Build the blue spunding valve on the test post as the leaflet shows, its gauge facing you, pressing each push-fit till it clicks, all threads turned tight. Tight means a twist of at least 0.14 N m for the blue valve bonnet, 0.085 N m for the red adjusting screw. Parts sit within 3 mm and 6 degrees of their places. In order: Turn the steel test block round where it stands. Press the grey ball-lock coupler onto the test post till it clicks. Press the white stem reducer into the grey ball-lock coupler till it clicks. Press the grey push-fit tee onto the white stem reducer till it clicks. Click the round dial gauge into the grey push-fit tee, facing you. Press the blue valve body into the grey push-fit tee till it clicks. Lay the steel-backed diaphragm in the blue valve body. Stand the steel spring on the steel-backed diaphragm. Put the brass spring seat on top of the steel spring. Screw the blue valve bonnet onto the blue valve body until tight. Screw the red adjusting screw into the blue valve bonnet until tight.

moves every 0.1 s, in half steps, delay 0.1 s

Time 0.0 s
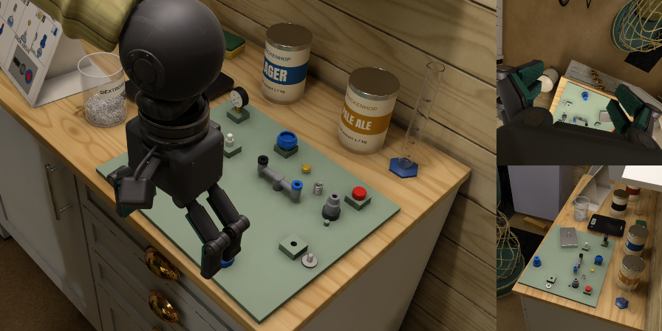C542 R487622357501600500423500564112e381531404

hold
Re497492484
Re491480461
R498498499e486472444
Re486470438
Re489474437
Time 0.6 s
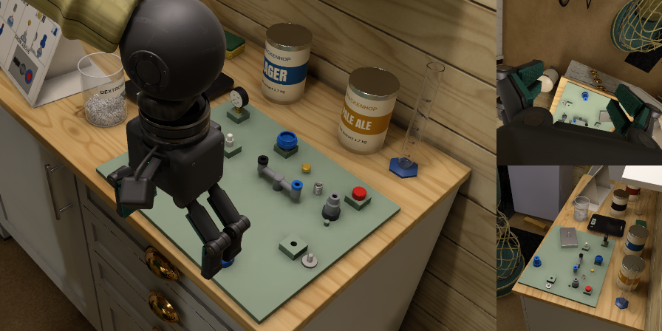C542 R487622356500600500423500564112e379526394

Re489476437
Re491478435
Re492480433
R497498501500500500494e492482438
R496500518500506500500e493492472
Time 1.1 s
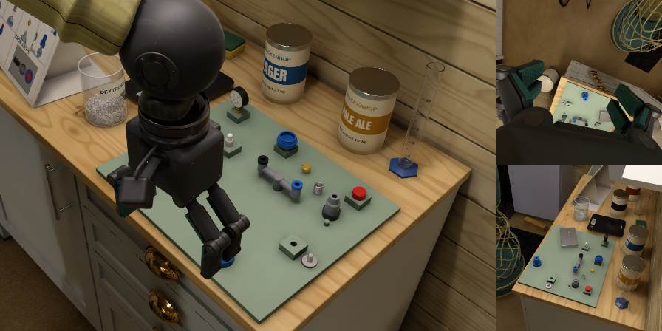C542 R487622357500600500423500564110e376520377

R495500538500512500500
R492502569500522500500
R489502596500530500500
R487504608500536500500
R488504612500536500500e475534599
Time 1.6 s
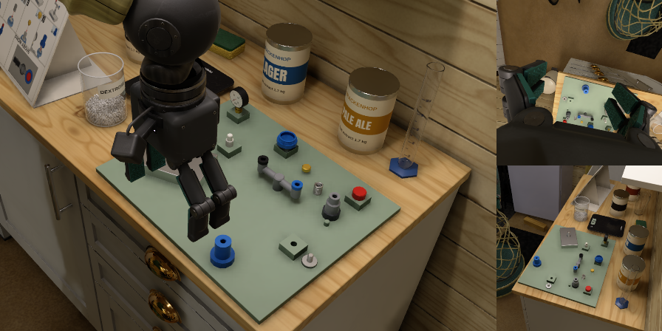C542 R485623376500600499439501579106e372524392

R488504612500536500500e476530580
R488504612500536500500e479514535
R486504610502538501500e485498501
R486502610503538499500e489498500
R488504612503536499500e494500504
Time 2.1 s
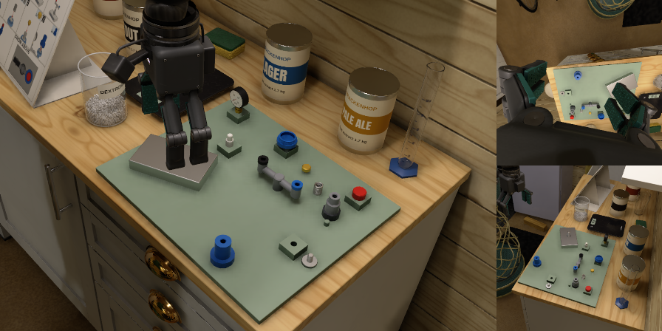C542 R481624406500600499470501595106e367528403

R487508614502536501500e504502499
R489522609502536501500e511506506
R491540597502532501500e518510515
R492560588502528501500e529508513
R491578580503526499500e532514524
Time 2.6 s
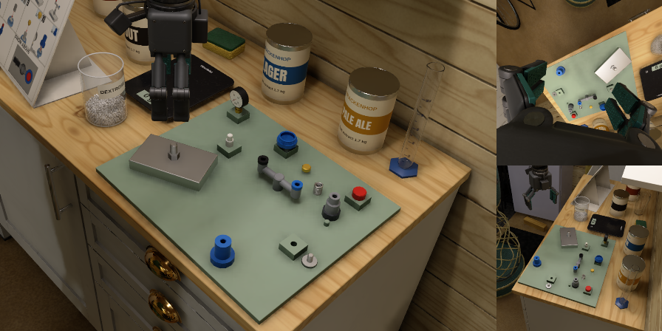C542 R478633434500600499501501600106e371530407

R492586569503524499500e531522532
R491590567502522501500e538524530
R493590568500522500500e535530538
R493588568501522498500e539528535
R492588569503522499500e540532536
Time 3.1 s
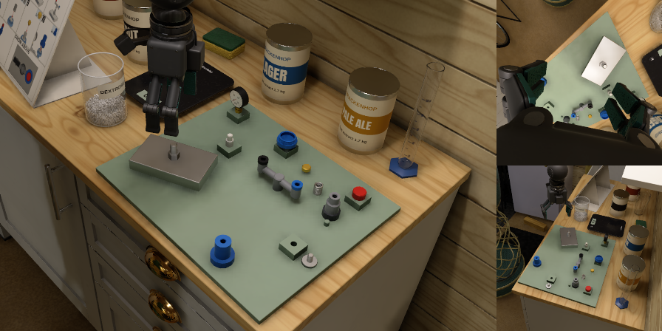C542 R476657453500600498523502597106e380538417

R493586568503522499500e547532529
R494582559503520499500e542534530
R495572549502516501500e530534536
R495556532500510500500e518530532
R497540516501506498500e512520519
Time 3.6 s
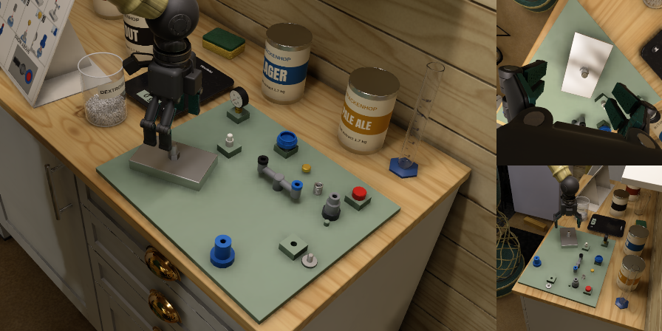C542 R475677468499600499538501592106e388547427

R499520504e506508506
R501506498e504500501
Re503498499
hold
R500498500
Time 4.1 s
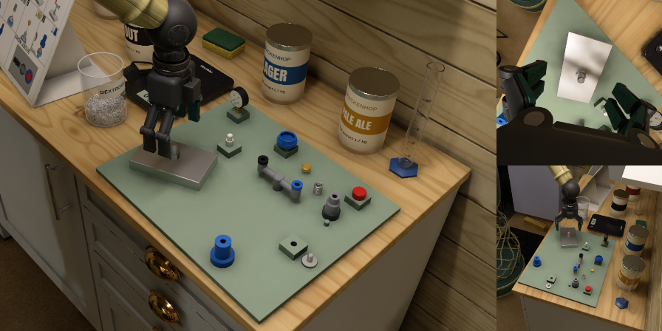C542 R475680468500600499539500592106e389548428

hold
hold
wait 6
R499514502500496500500
R499530504500494500500
R499544504
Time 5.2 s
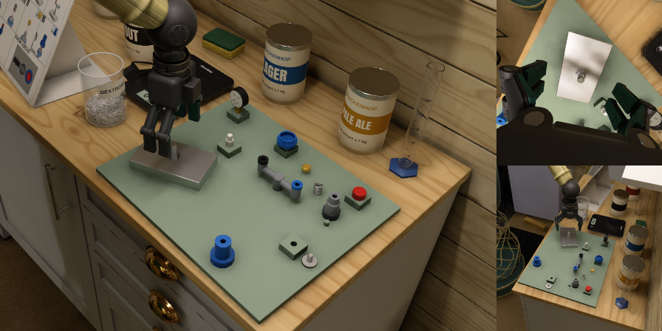C542 R475682468500600500538500593106e391549429

R499548502
R498550499
R498548499
R498542499
R500528500
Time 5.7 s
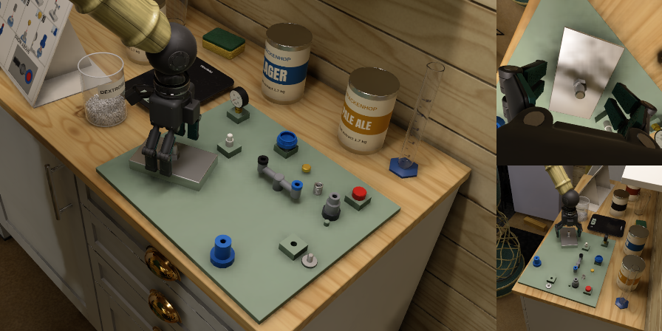C542 R475695468500600499537501593106e396555432

R500514500
hold
hold
R500498500500500500470
hold
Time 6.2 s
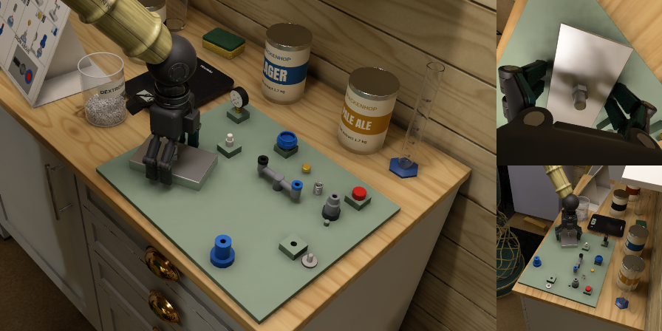C542 R475698468500600499537500593106e397555433

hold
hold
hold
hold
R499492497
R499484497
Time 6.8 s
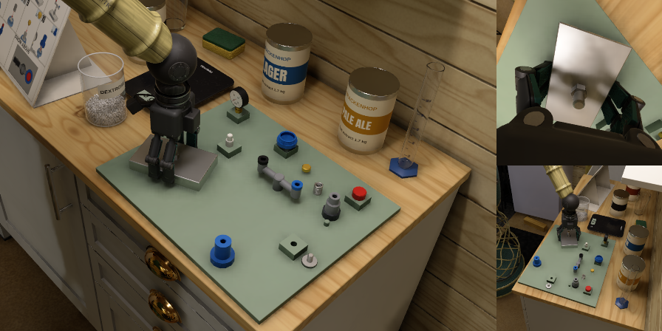C542 R475697469500600500537500593090e397555433

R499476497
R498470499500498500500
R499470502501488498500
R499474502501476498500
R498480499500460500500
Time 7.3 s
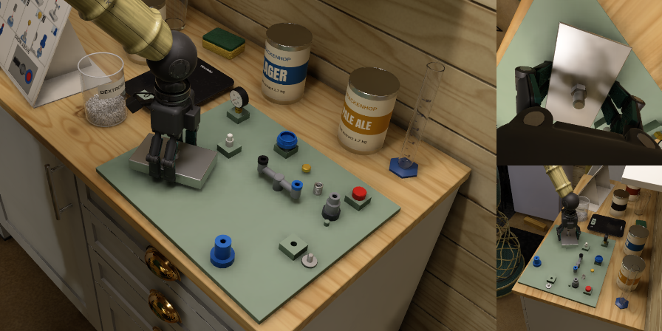C542 R475696468500600499531501595090e397554431

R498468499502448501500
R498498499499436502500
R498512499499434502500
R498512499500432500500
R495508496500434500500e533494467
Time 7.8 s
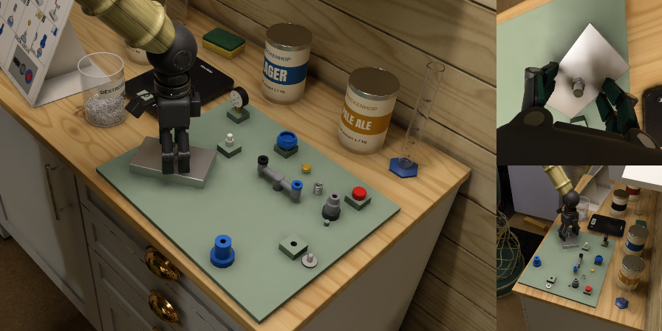C542 R475693469501600500472500596077e406549420

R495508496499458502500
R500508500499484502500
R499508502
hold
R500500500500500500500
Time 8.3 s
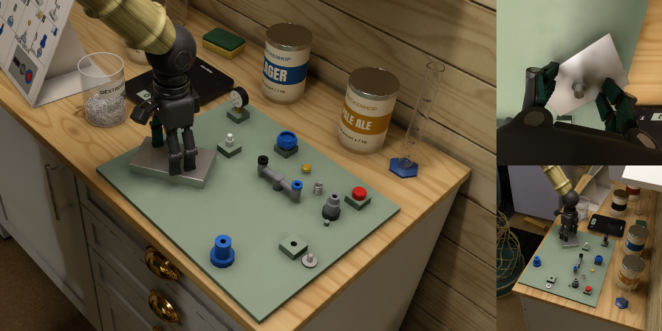C542 R475693468501600500454500589077e409549418

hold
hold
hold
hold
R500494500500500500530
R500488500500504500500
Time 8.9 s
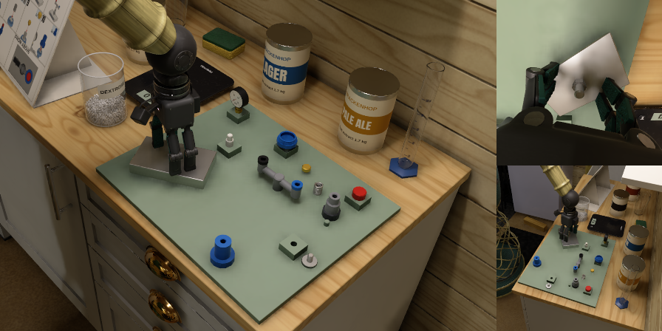C542 R475692468501600500454500589076e409548417

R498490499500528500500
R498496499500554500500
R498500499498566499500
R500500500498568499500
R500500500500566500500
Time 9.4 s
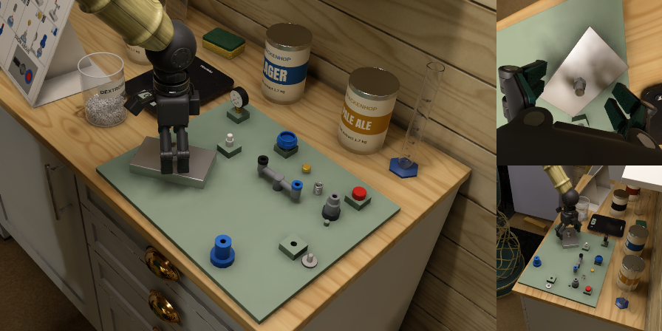C542 R475691468500600499499501600106e400550425

R500502500500558500500
R498514499500534500500
R498526499
R498532499
R500530500
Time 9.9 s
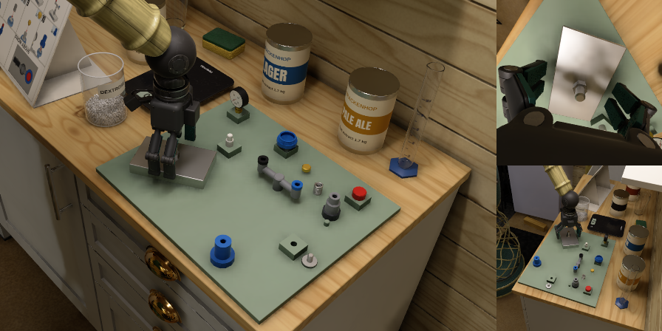C542 R475696468500600500526500597106e398554430

R500516500500500500500
R500504500500500500470
hold
hold
hold
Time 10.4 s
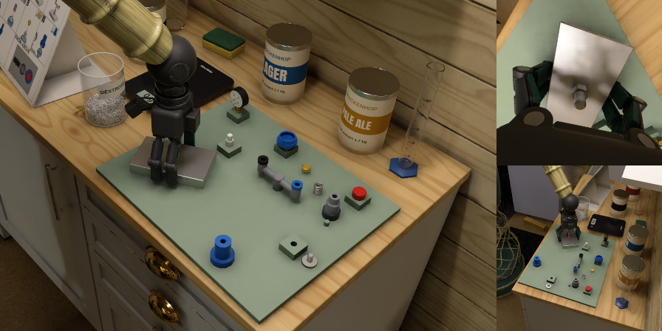C542 R475698468500600500526500597090e399554431

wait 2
R499492497
R499484497
R499476497
R498472499
R499470502500490500500
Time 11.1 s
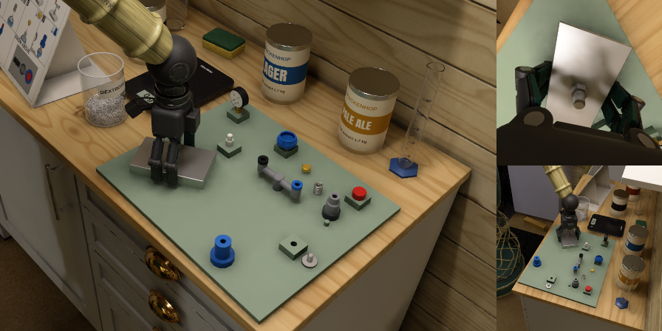C542 R475697468500600500526500597090e399554430

R499474502501476498500
R500478500501460498500
R498466499502450501500
R498466499502444501500
R499472497500440500500
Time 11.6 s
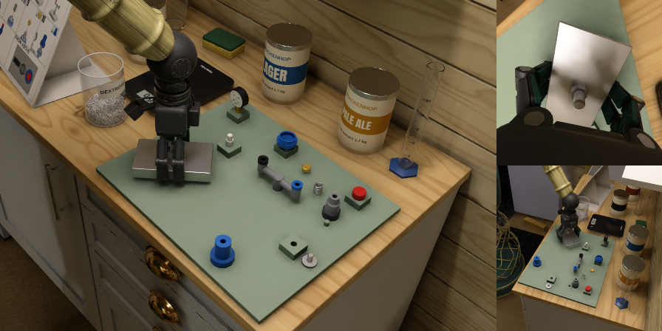C542 R475694468500600500492500600090e404550423

R496482499500438500500
R497482501502438501500
R496482499502438501500
R496482499502438501500
R496482501503438499500
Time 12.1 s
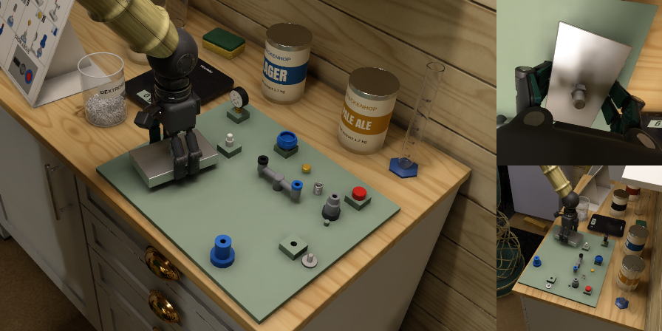C542 R475694468500600500437500577090e414548413

R497482501501438498500
R496480499500438500500
R496480499502438501500e535502468
R496482499502440501500e535504468
R496482499500438500500e535506466
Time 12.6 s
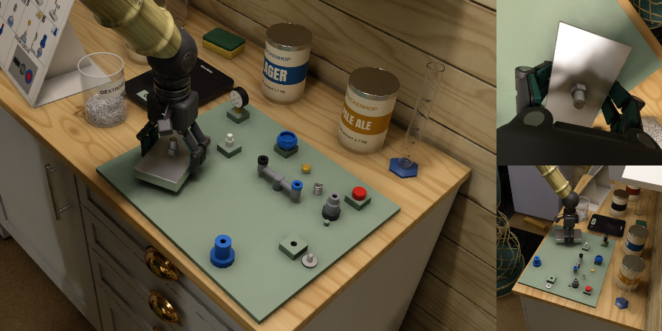C542 R475694468500600500404500527090e424548404

R496482499503438499500e536508464
R496480501503438499500e537508462
R496480499503438499500e537510462
R496480499502438501500
R496482499502442501500
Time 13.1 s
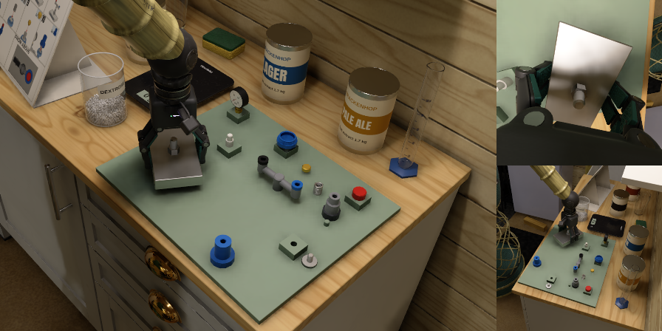C542 R475694468500600500406500467090e434551394

R496482499500448500500
R496482499500460500500
R497482501503472499500
R496490501503486499500
R496498499500494500500
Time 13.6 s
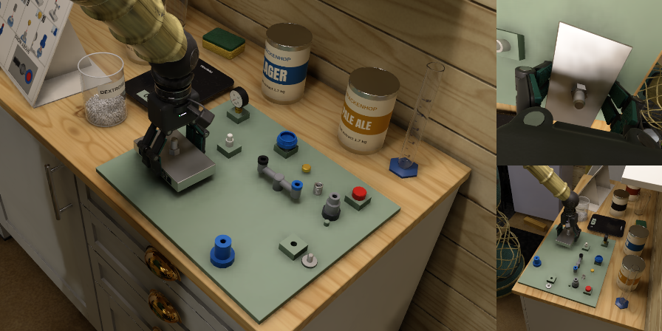C542 R475694468500600501426501433090e440554388

R496502499
R498498499
R496492499
hold
hold
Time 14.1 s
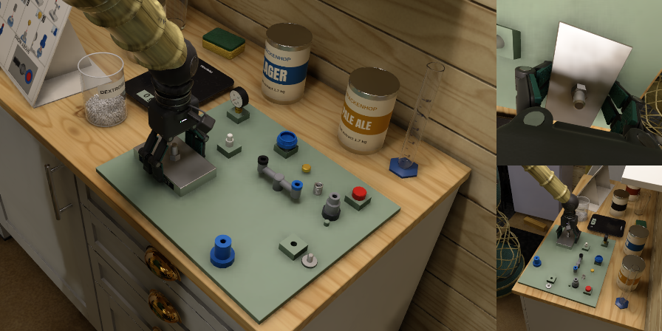C542 R475698468501600500427501432090e441555390

hold
R496500499499498502514
hold
hold
hold
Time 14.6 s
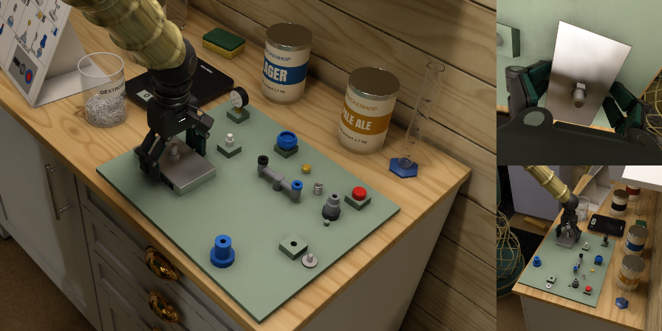C542 R475698468500600500427500431104e441555390

R499502497500500500500
hold
R498500499
hold
hold
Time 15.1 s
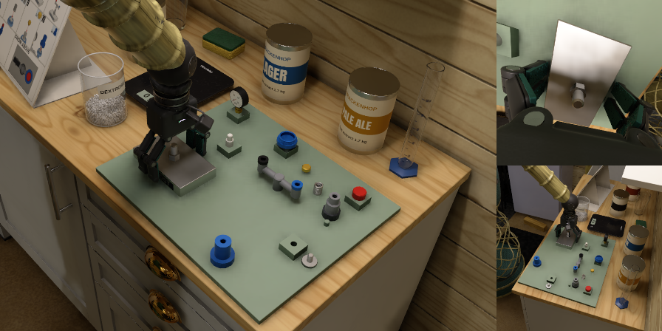C542 R475698468500600500427500431104e441555390

R500488500
R498472499
R498452499
R500436500
R504424499
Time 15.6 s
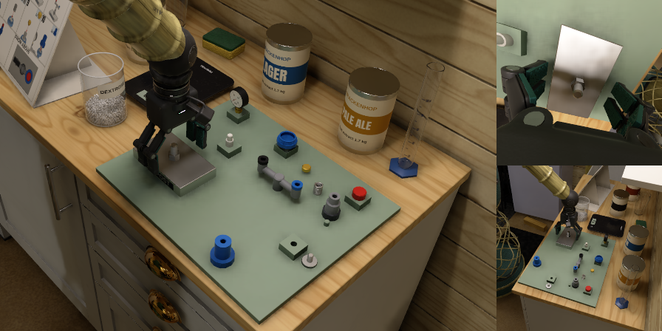C542 R475689468500600500427500431104e439551386

R515424495500500500460
R546444484500500500460
R578470472500500500460
R599492465499500502460
R603502462499500502479
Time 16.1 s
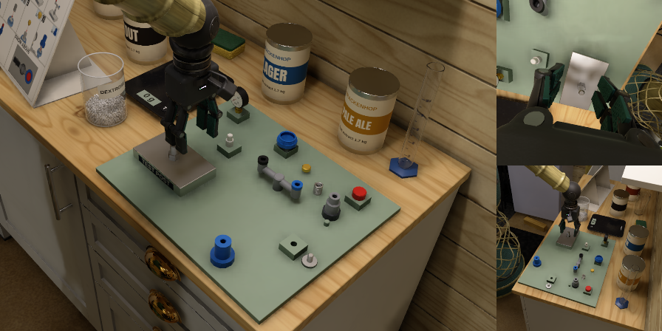C542 R490677463500600500427500431048e442551376

R601502462
R600500463501500498500
R601500462
R602502464
R602502464
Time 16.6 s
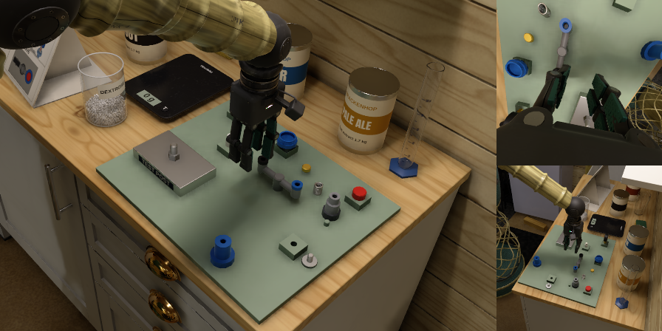C542 R517677452499600501427500431042e454561369

R600502463
R598500463
R596502464
R588504468
R570508476
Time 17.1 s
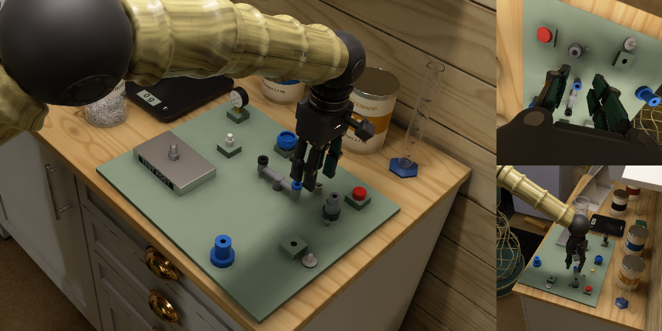C542 R544678442499600500427500431042e464573366

R543516486
R519518494
R504512499
hold
hold
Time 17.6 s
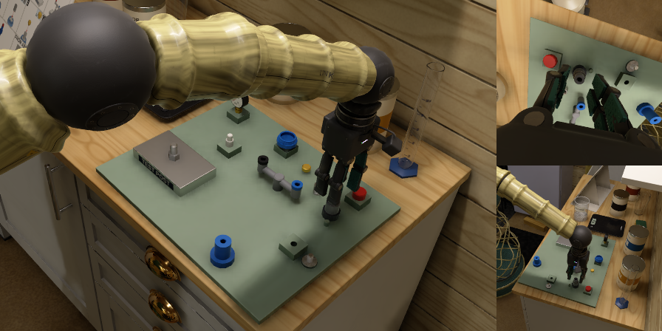C542 R550682440500600500427500431042e467578367

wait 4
R496496501
hold
R497498501
hold
hold
R497512501
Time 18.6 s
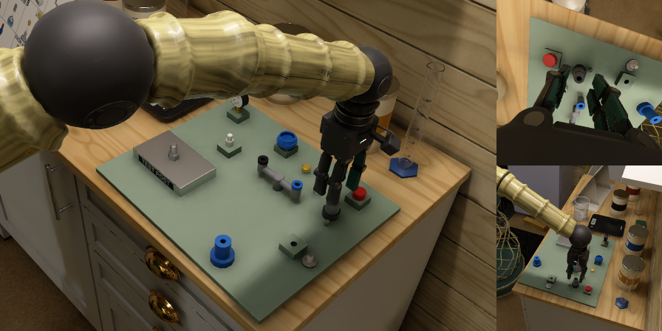C542 R550682440500600500427500431042e466577367

R497526501
R498538499
R500542500
R500536500
R498526499
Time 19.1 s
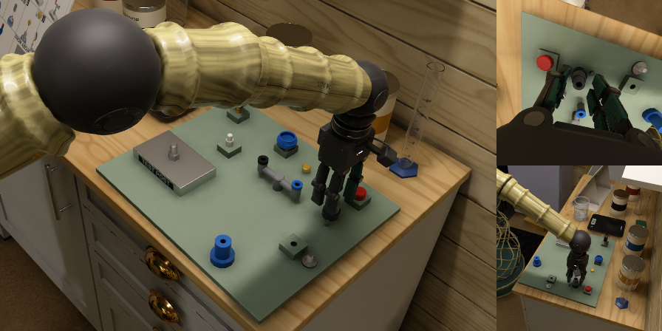C542 R550689440500600500427500431042e468580368

hold
R497502501
R499498502
R499498502500500500469
hold
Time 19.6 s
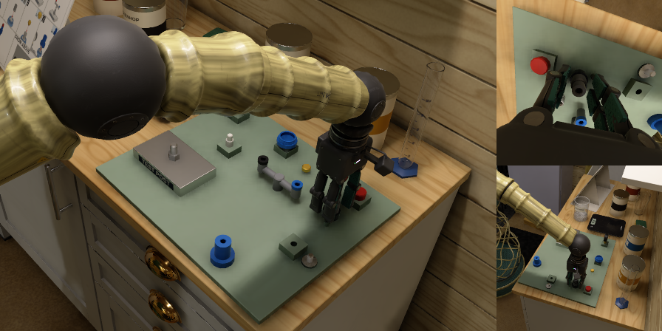C542 R550693440500600500427500431042e469582369

R498498499
hold
hold
hold
R500494500
R500488500
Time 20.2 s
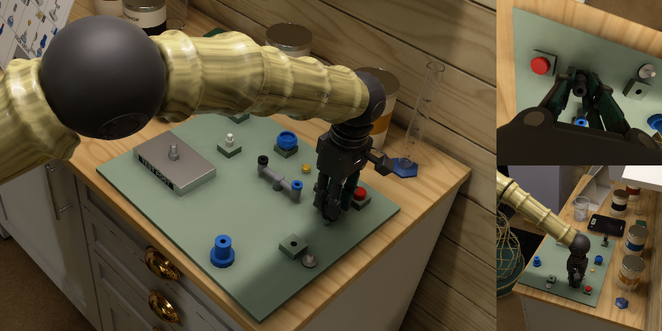C542 R550693440500600500427500431023e469582369

R497482501
R493474502
R478454509
R456434516e475456487
R424440528
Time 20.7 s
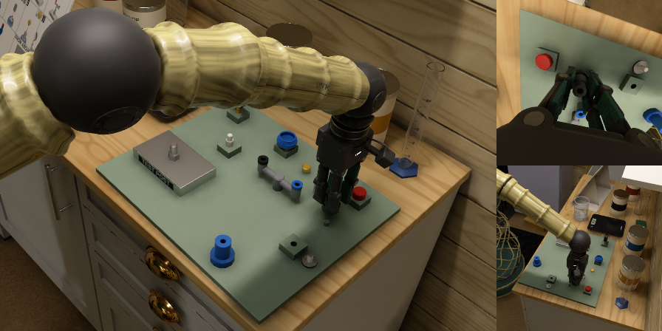C542 R547685441500600501427500431023e465575367

R400460537
R390478541
R390484541
R390486541
R390486541
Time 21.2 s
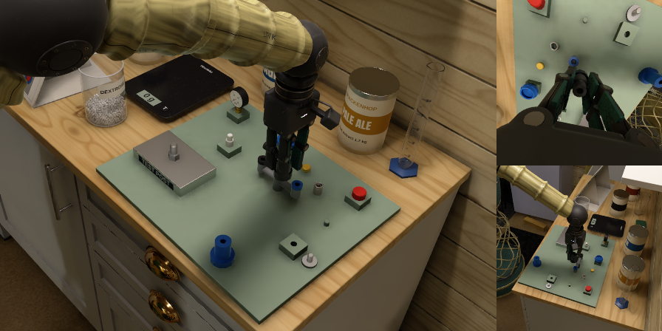C542 R520677451500600500427501431023e453560369

R387486543
R387486543
R388488541
R390488540
R400494537
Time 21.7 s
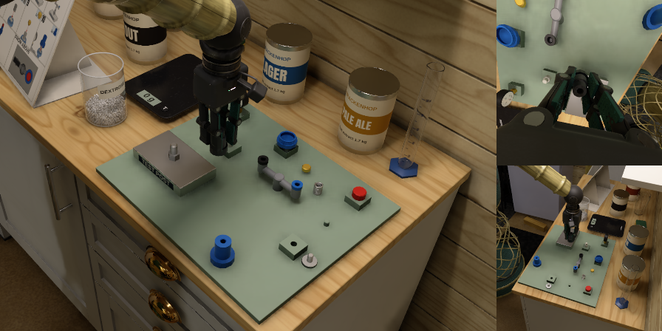C542 R491673463500600501427501431023e440549376

R416502532
R448516520
R478526509
R493520502
hold
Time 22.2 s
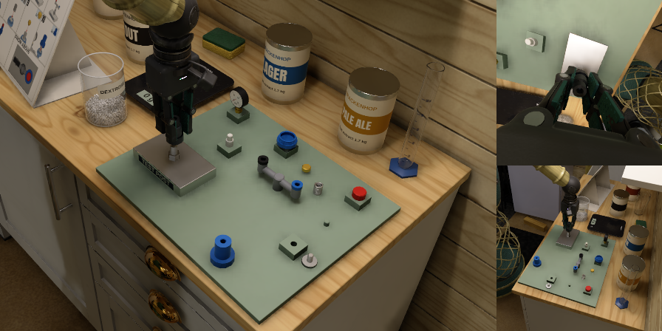C542 R475677468500600500427500431023e435547381

R497498501
hold
hold
hold
hold
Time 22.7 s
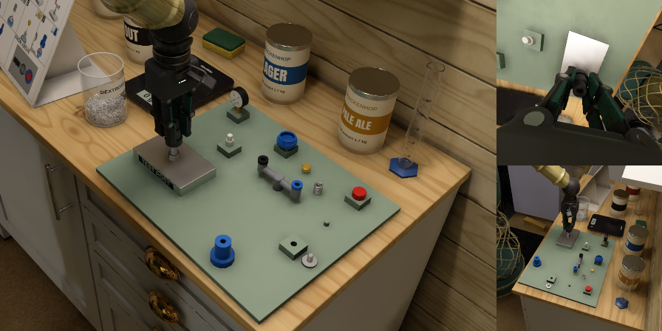C542 R475677468500600501427500431023e435547381

hold
R499508502
R499518502
R498524499
R498526499
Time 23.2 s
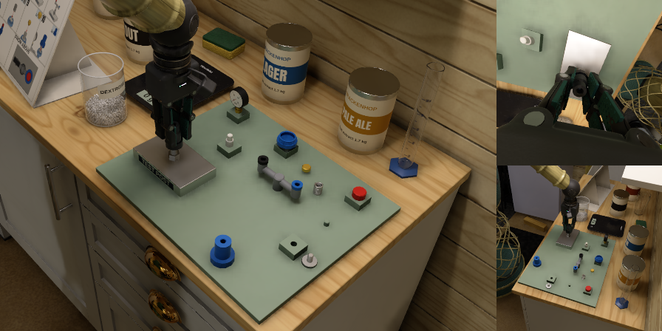C542 R475680469500600501427500431023e436548383

R500528500
R500526500
R498524499
R498530499
hold
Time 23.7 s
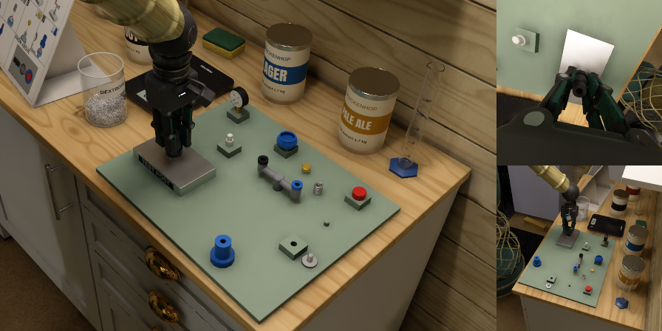C542 R475684468501600501427501431023e437549385

R500530500
hold
hold
R500518500
R500508500
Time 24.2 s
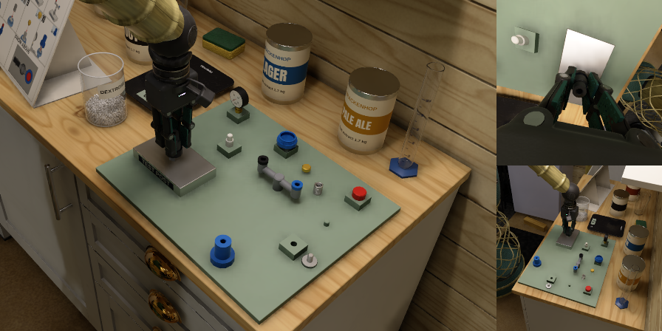C542 R475684469501600501427501431023e437549385

R500502500
R500496500
R500494500
hold
hold
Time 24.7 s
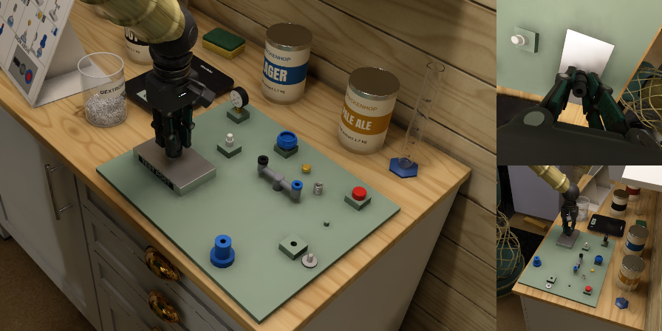C542 R475684469500600501427501431023e437549384

R500494500500500500517
hold
hold
hold
hold
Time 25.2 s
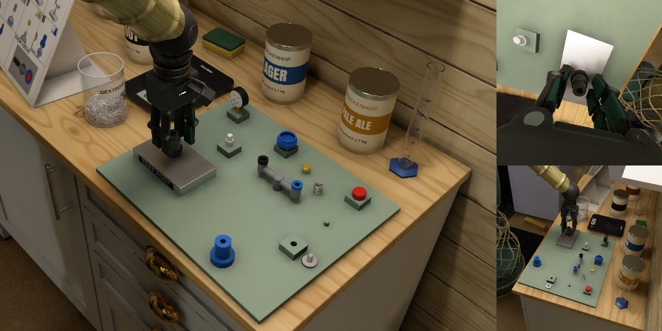C542 R475683468500600501427501431040e437549384

hold
R497500501
hold
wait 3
R501500498
hold
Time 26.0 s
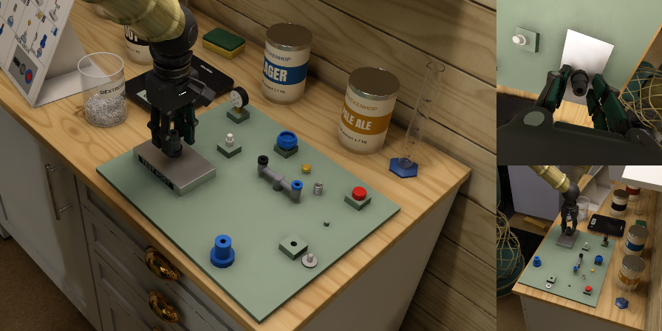C542 R475683469500600501427501431040e437549384

hold
hold
R498490499
R498480499
R500466500
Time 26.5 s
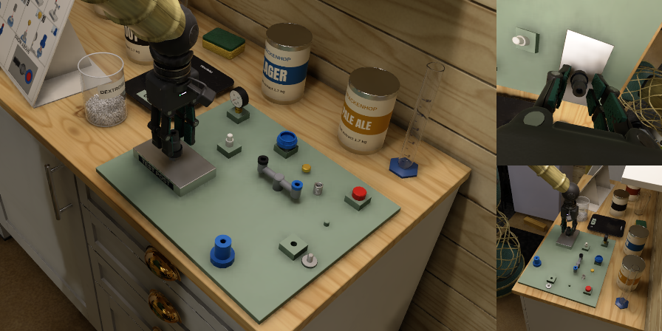C542 R475682468500600501427501431040e436548383

R503458503
R524458515
R552464527500500500496
R579494541
R591526547
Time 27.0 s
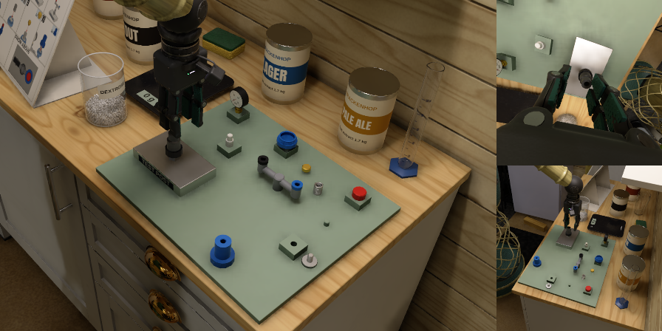C542 R481672471500600501427501431036e437548381

R588542546
R574542537
R547538523
R521532512
R505520504
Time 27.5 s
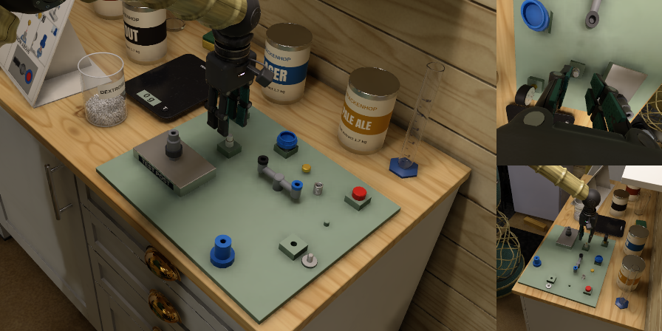C542 R502682481499600500427500431036e448564393

hold
hold
hold
hold
R500520500
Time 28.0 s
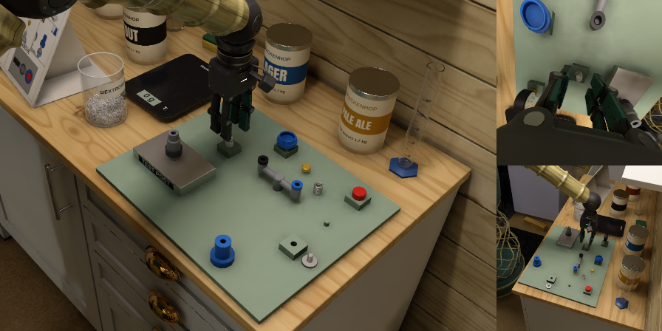C542 R502684482500600501427501431036e448564393

R502538501
R502546501
R499538502
R498522499
R498506499500500500500
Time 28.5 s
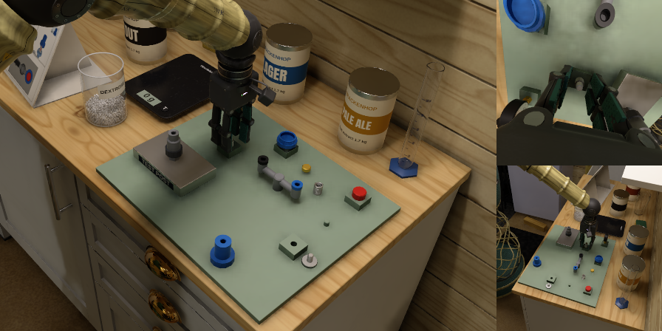C542 R502693482500600501427500431036e450569396

hold
hold
R499500502500500500464
hold
hold
